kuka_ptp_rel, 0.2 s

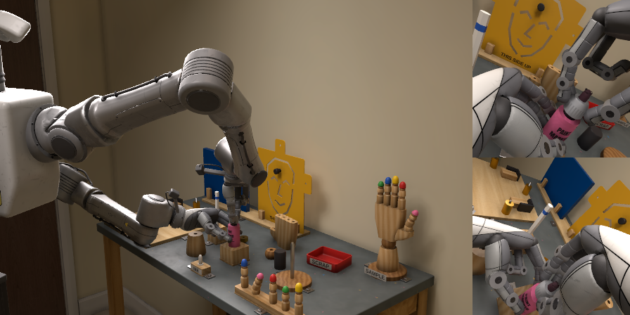R joints 23 115 -67 120 -44 7 132, 422 -459 951, 1 0 -100, 92 40 1, 20, tips 15 30 134, 26 65 136, 7 66 136, -11 43 72. L joints 53 -13 -91 70 -22 -44 160, 423 -455 893, -7 -90 -43, -100 8 0, 24, tips 15 -29 134, 25 -70 135, 5 -70 135, -11 -47 60. Torso joints 739. Base. Camera -908 -1233 1521, 84 48 -25, 49 -87 -2

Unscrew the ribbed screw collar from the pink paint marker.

R: PTP_REL {A1 8.42, A2 -0.88, A3 -8.88, A4 -0.58, A5 11.80, A6 4.06, A7 -18.64}
R: GRIP(3.6)
R: SET_thumb({thumb_x 1.7, thumb_y 15.4, thumb_z -4.2})
R: SET_index({index_x -1.2, index_y -4.4, index_z -2.2})
R: SET_middle({middle_x -0.4, middle_y -4.1, middle_z -2.5})
R: SET_ring({ring_x 0.0, ring_y 0.5, ring_z -2.6})
L: GRIP(9.6)
